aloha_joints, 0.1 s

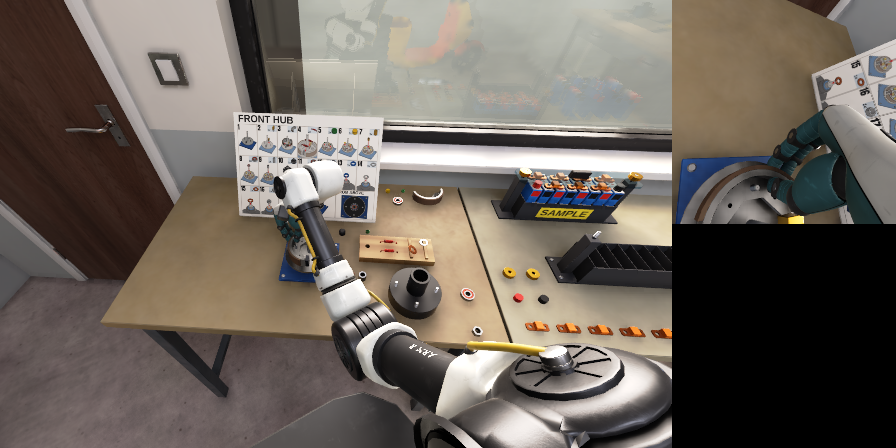R joints 33 -2 86 15 -92 -22, 564 -169 74, -13 0 -99, 88 47 -11, 4, tips 15 35 125, 23 54 126, 6 55 126, -10 43 56, -22 42 51. Torso joints 400. Base. Head -27 46. Camera 70 -39 653, 61 -31 -73, -45 -89 0
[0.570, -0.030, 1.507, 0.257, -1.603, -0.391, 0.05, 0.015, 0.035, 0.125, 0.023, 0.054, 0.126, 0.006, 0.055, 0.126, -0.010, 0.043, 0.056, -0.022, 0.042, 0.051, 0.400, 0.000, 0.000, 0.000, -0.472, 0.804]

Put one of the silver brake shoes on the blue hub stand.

[0.564, -0.029, 1.505, 0.259, -1.596, -0.394, 0.00, 0.017, 0.055, 0.118, 0.020, 0.040, 0.120, 0.006, 0.049, 0.123, -0.010, 0.043, 0.055, -0.022, 0.042, 0.051, 0.400, 0.000, 0.000, 0.000, -0.472, 0.804]
